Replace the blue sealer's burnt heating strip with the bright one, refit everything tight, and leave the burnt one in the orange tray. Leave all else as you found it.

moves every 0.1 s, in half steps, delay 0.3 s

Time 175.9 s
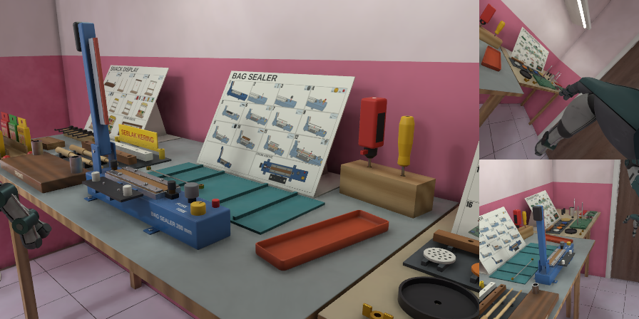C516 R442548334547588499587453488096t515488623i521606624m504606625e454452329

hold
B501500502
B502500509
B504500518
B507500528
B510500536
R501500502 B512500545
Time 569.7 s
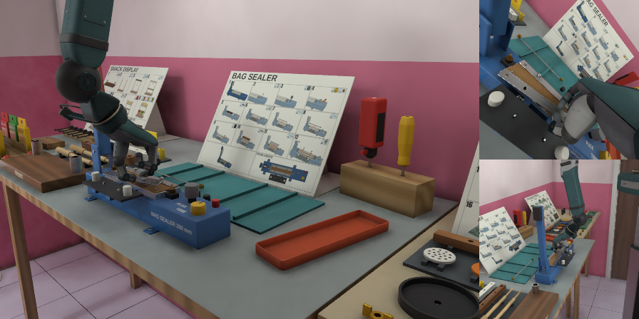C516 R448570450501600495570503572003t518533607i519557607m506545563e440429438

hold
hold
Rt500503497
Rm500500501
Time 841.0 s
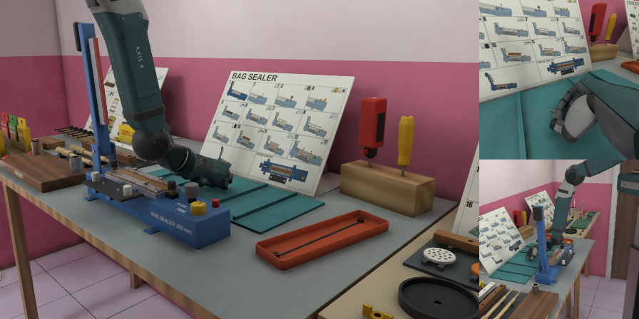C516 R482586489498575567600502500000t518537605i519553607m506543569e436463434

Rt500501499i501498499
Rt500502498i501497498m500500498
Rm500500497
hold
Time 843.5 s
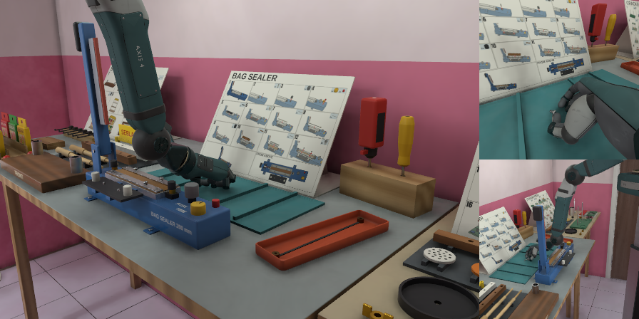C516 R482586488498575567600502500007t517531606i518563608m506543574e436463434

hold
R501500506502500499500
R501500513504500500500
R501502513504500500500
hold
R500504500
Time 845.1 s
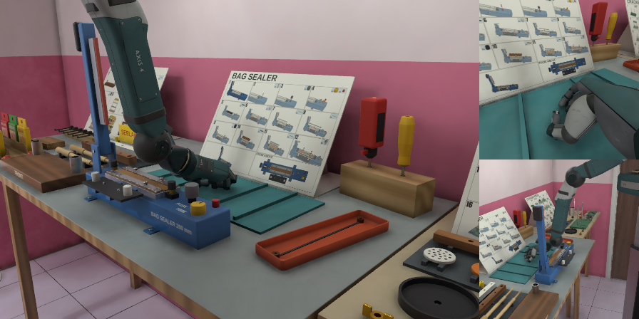C516 R483586490499573568600502500010t518529606i517565608m506543574e435466434

hold
hold
hold
Rt500501500i500499500
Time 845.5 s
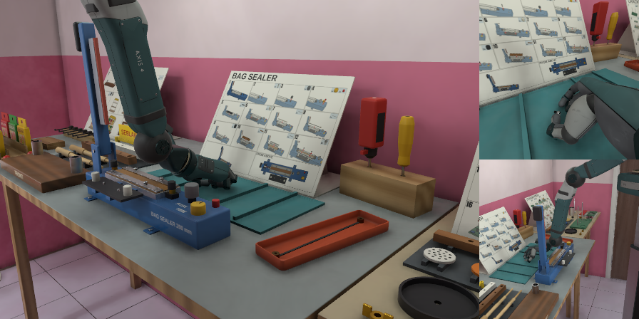C516 R483587491498573568600502500010t518529606i517565608m506543574e435466434

Rt500502499i500498499m500500498
Rm501500497
Rt500502499
Ri500499500m500500497
Rt500501500i500499500m500500497
Ri500499500
Rt500501501i500498501m500500505
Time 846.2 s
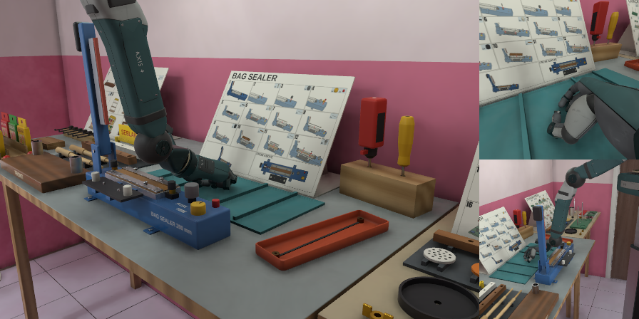C516 R483587491498573568600502500007t518531605i518563607m507543571e435466434

Ri500499500m500500505
Rt500501501i500499501m500501505
Rt500502500i500499500m500501501
Rt500502499m500500498
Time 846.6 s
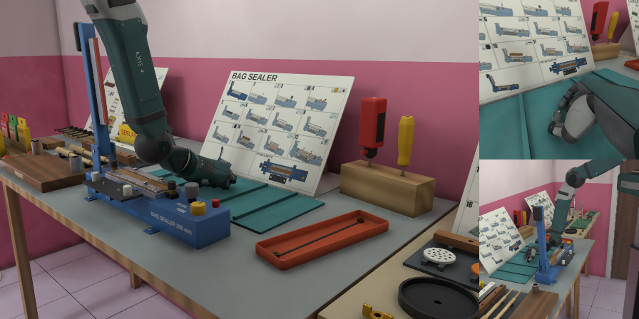C516 R483587491498573568600502500005t518532606i518562607m506543571e435466434

Ri500498499m500500497
Rt500499500i500500501m500500501
Rt500499501i500500501
hold
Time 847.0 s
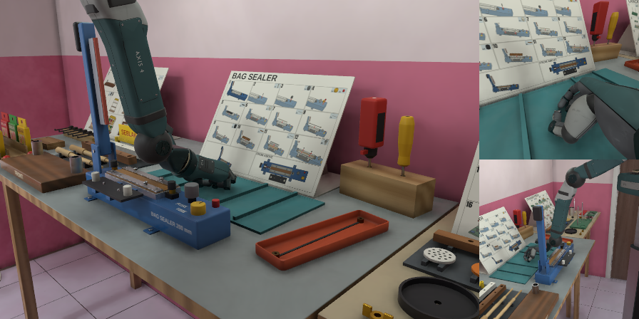C516 R483587491498573568600502500003t518534606i518561607m507543573e435466434

Ri500501500
Rt500505500i500495500
hold
hold
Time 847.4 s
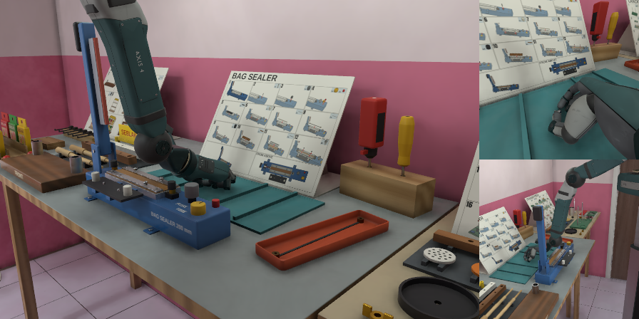C516 R483587491498573568600502500003t518533606i518560608m507543574e435466434

Rt500499500
Rt500499499i500498499m500500499
Rm500500497
Rt500501499i500498499
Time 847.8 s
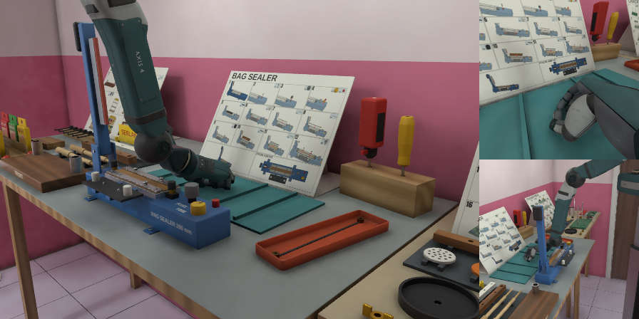C516 R483587491498573568600502500000t518537607i518557608m507543574e435466434

Rm500500497
Rm500500497
Rt500502500
hold
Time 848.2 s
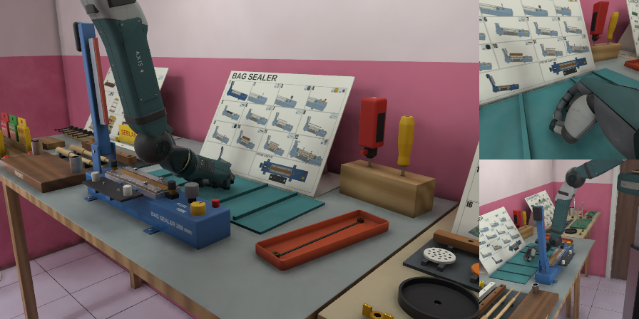C516 R483587491498573568600502500000t518536606i519555608m507544571e435466434

hold
Ri500498499m500500499
hold
hold
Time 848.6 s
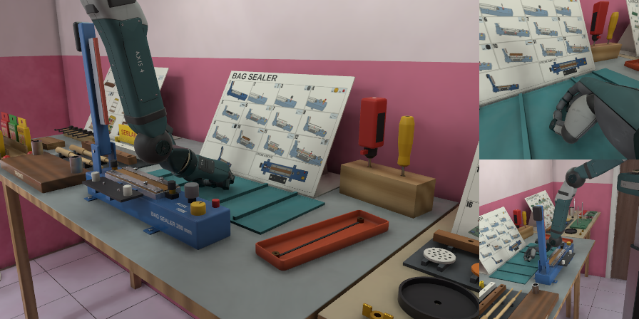C516 R483587491498573568600502500000t518537606i519555608m507544569e435466434

R500498500
R500496500
R500496500
R500496500i500499500
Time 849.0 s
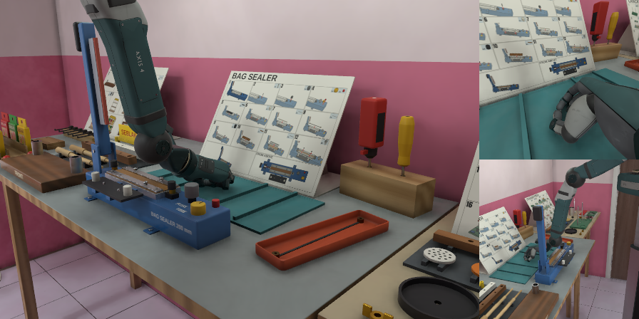C516 R483587491498573568600502500000t518537606i519555607m507544568e435466434

hold
R498498501i500499500
Rt500501500
Rt500504501i500497501m499500506
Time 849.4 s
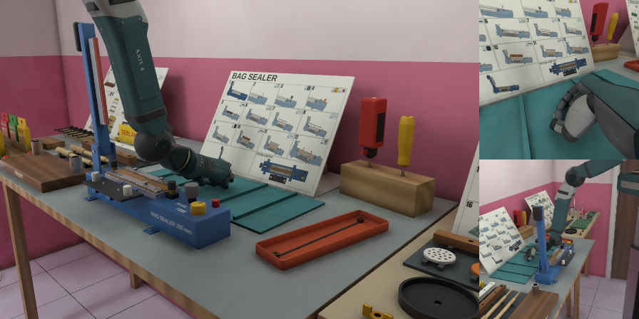C516 R483586491498573568600502500000t518538606i519554607m507544568e435465435

R500500500
Rt500504500
Rt500500499i500499499
Rt500500498m500500498
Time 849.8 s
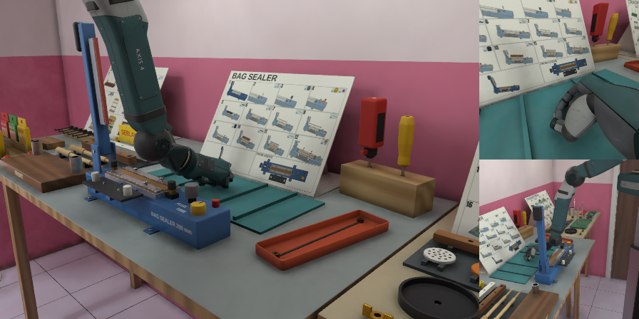C516 R483586491498573568600502500000t518539606i519552608m506543571e435465435

R500500500t500502498i501497498
Rt500501499i500499499
Rt500496501i499506500m500500501
Rt500491501i499511500m500500502
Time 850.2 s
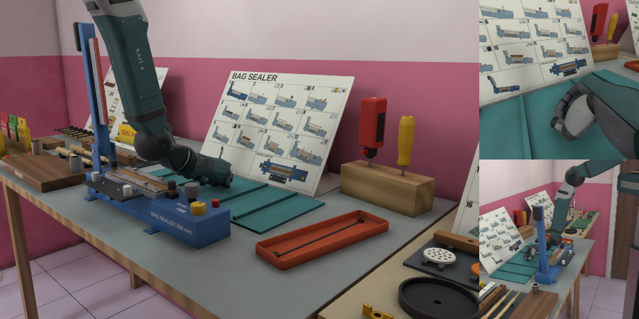C516 R483586491498573568600502500000t518540606i519552608m506543572e435465435

Rt500490502i499511500
Rm500500502
Rt500496500
hold
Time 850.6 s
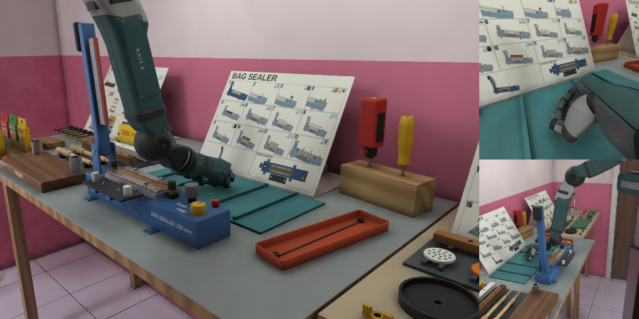C516 R483586491498573568600502500003t518533607i518561607m506543573e435465435

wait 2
R500500496493496499500
R500500491487494500500
R501502493488494499500
R503504496
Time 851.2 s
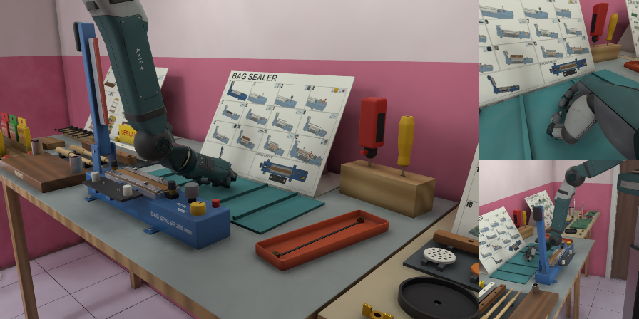C516 R483586491498573568600502500009t518530607i518564608m506543574e435465435

R502506499
hold
R500502500
hold
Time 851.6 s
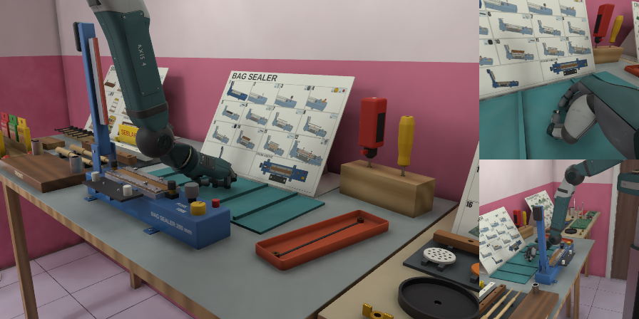C516 R483586490497577563600501504009t518530607i518564608m506543574e436463435

hold
hold
Rt500505500i500495500
hold
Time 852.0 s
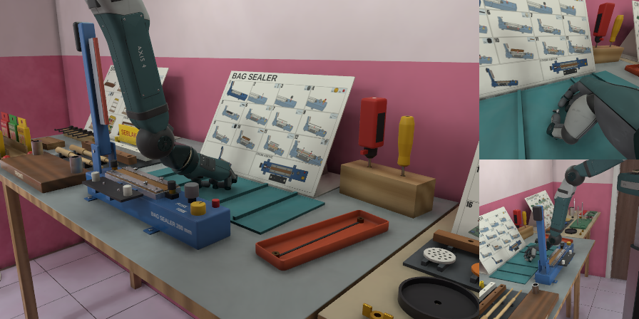C516 R483587490497577563600501504009t518530607i518564607m506543574e436464434

hold
Ri501495500
Rt500502500
Rt500497500i501495500
Ri500495500
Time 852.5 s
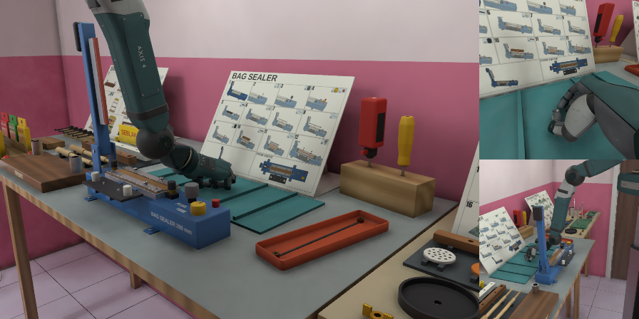C516 R483587490497577563600501504002t518534607i518559608m506543574e436464434

Rt500500499i500499499
Rt500503499i500500499m500500498
Ri500500499m500500497
hold
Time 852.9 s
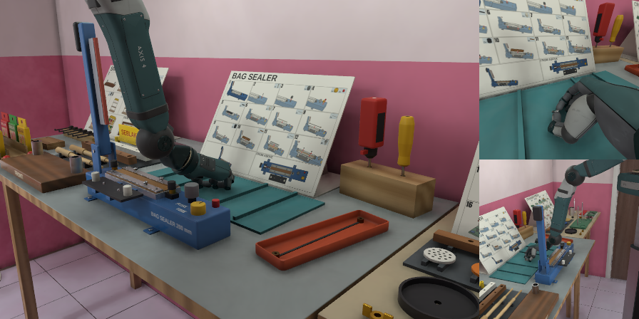C516 R483587490497577563600501504001t518532607i519554608m506543574e436464434

Rm500500497
Ri500498500
hold
Rm500500499
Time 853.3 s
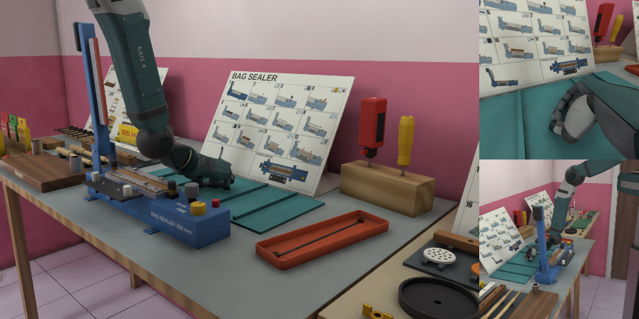C516 R483587490497577563600501504000t518535606i519554607m506543572e436464434

R500500500497498499500t500502500
R500498500491494500500
R501498502484490499500
R501498502483488497500
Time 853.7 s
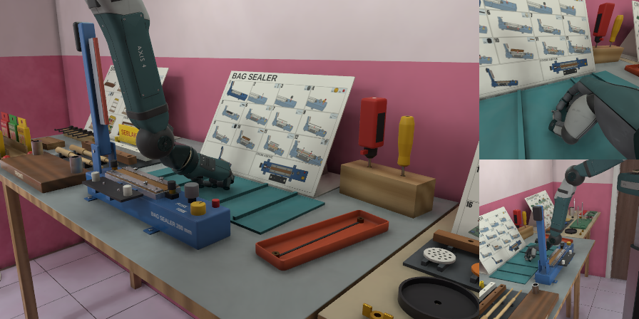C516 R483587490497578563600501504000t518535606i519554608m506543570e436464434

R500500500483486497500
R500500500483486497500
R501500502483484497500
R501500502482484495500
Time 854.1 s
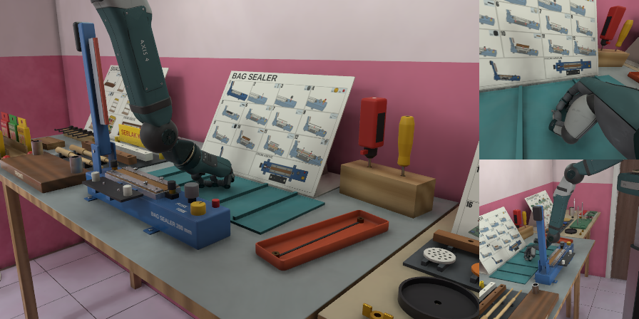C516 R483587489494583555599500511000t518535606i519554608m506543570e437462435

R501500502482484495500
R500498500484484494500
R498498501484482494500
R499500503484482494500
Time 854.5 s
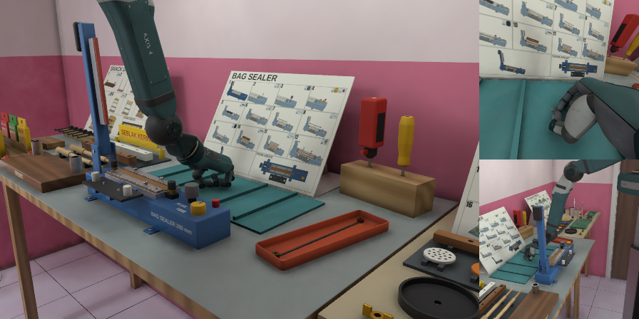C516 R483587489491590543598500522000t518535606i519554608m506543570e437459436

R501500502483480492500
R500500500483480492500
R500500500488484493500
R500500500494492496500
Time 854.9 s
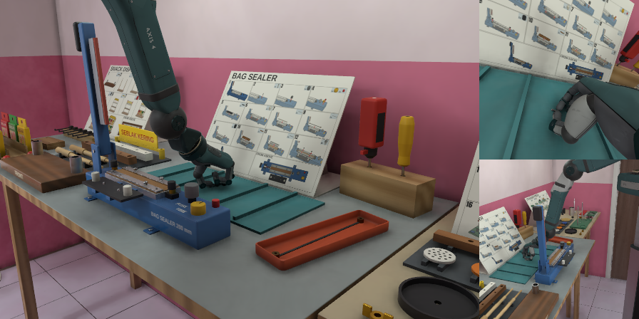C516 R483587489490594531594499534000t518535606i519554608m506543570e437458436

hold
hold
R499500503500500500500t500501500
Rt500500499i500499500
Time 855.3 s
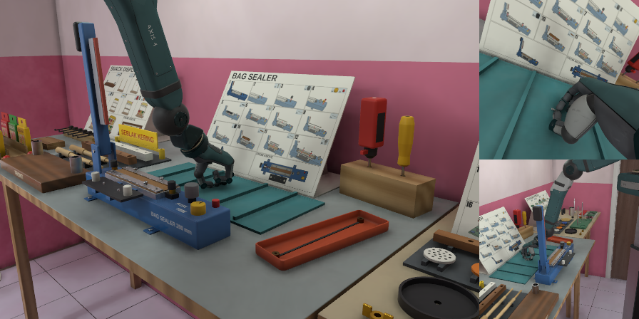C516 R483587488491597523591498542000t518535606i519554608m506543570e437457437

Rt500498500i500502500
Rt500495501i499505500
Rt500495501
Rt500497500i499506500m500500501
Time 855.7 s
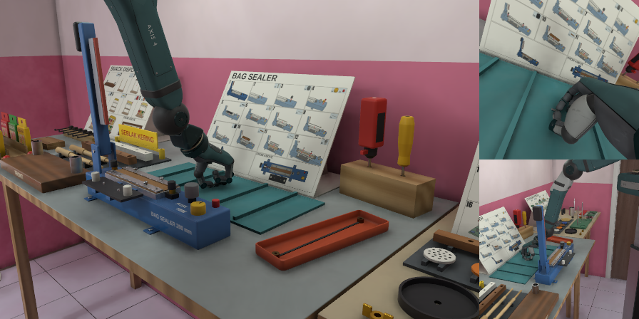C516 R483587489491597523590498543000t518535606i519554608m506543570e437457437

Rt500501500m500500502
hold
Rt500502500m500500502
Rm500500502
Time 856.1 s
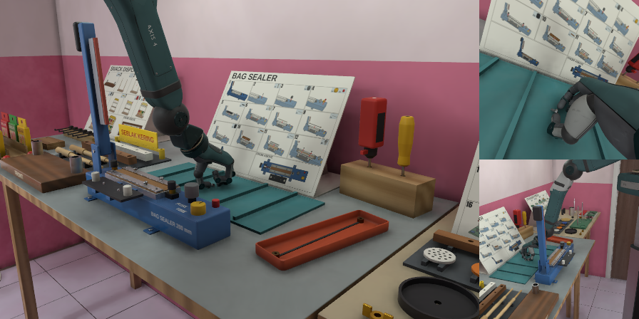C516 R483587489491597523590498543006t518531607i518561608m506543570e437457437

Rm500500502
Rm500500502
hold
R500500500499498498500
R496500502496492495500
R496502502496490495500
hold
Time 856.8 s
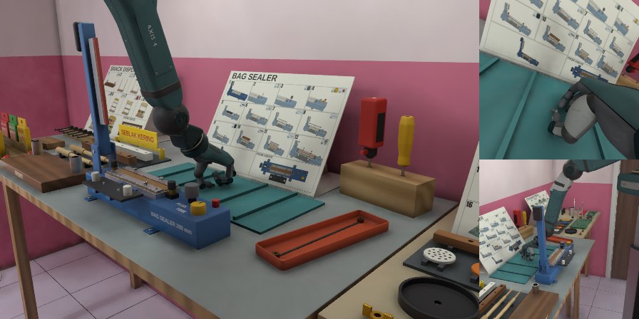C516 R483587489491597523590498543005t518533607i518562608m506543574e437457437

hold
R500500500500500500500
hold
Rt500499500
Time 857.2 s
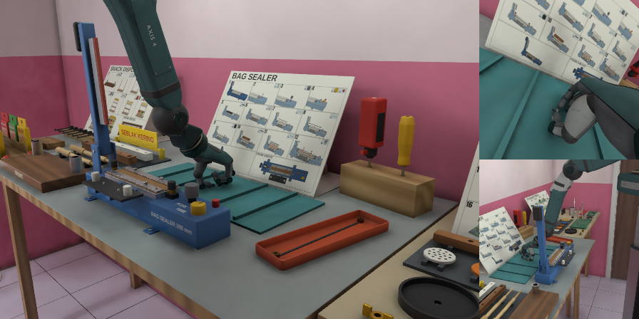C516 R483587489493598521588497547005t518533607i518562608m506543574e437457437

hold
hold
R498500501
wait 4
Rt500505500i501495500
hold
Ri501495500
Ri500495500
Rt500498500i500497500
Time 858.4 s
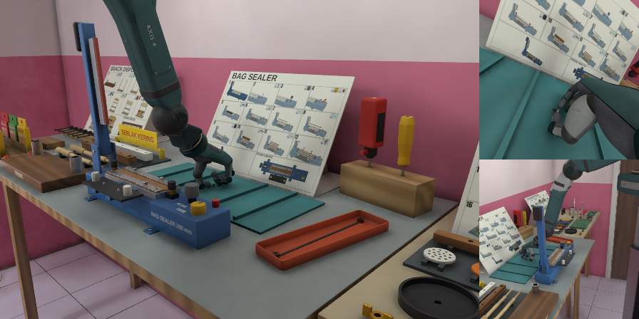C516 R482587489493598521588497547004t518532607i518561608m506543574e437457437

Rt500498499i500498499m500500499
Rt500499498m500500497
Rt500503499i500498499
Rm500500497
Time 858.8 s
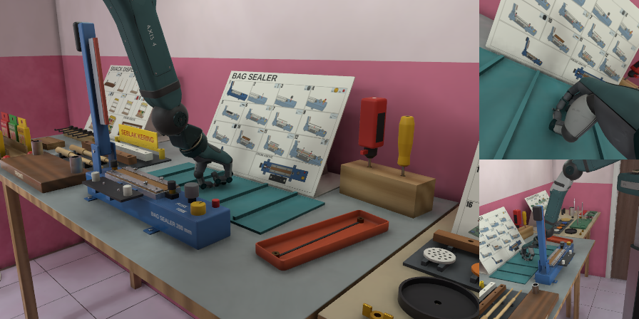C516 R482587489493598521588497547000t518535607i519556609m506543574e437457437

Rm500500497
hold
Rm500501498
R501500502t500501499
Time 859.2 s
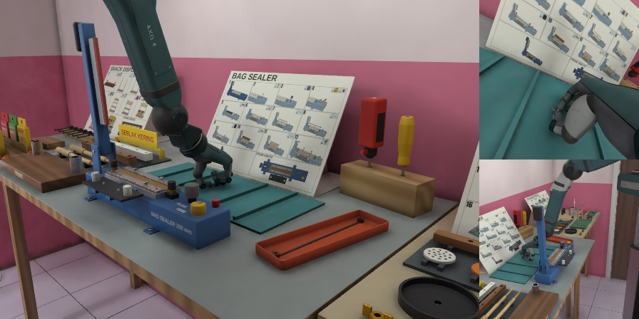C516 R482587489493598521588497547000t518535606i519555608m506543571e437457437

R500498500
R500496500
R500494500t500502499i500498499
hold
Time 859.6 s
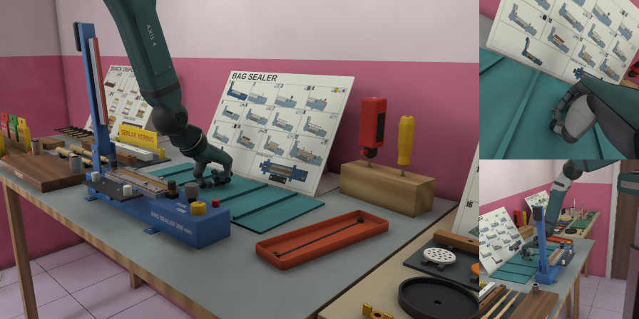C516 R482587489493598521588497547000t517536606i519555608m507544568e437457437

hold
hold
hold
hold
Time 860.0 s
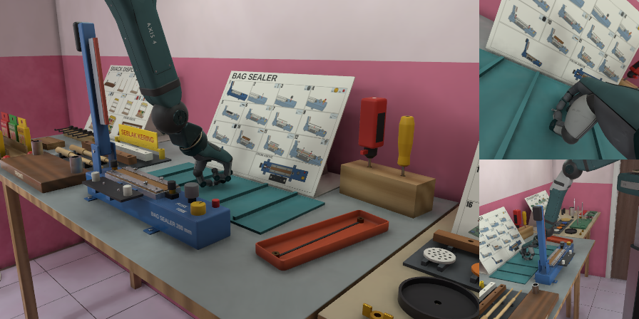C516 R482586489493598521588497547000t517536606i519555608m507544568e437456437

R500496500
R500490500
R500486500
R500484500
R498486501
R500488500
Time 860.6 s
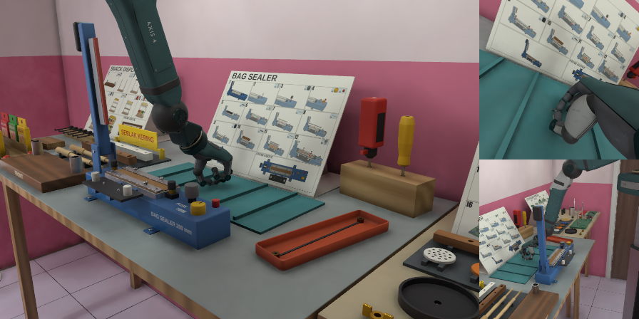C516 R482585489493598521588497547000t517536606i519555608m507544568e437455437

hold
R500498500
hold
hold
